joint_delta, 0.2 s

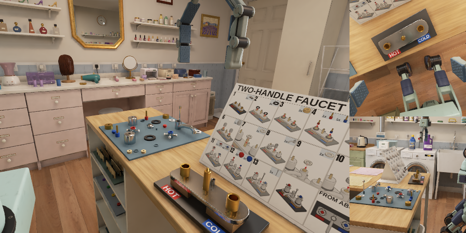R joints 12 0 18 98 0 81 6, 416 36 340, 0 0 -100, 0 -100 0, 138. Torso joints 324. Base. Camera 192 -276 362, 45 84 -31, 89 -46 3

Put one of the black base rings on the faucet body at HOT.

R500499500501500500500500 B501510502
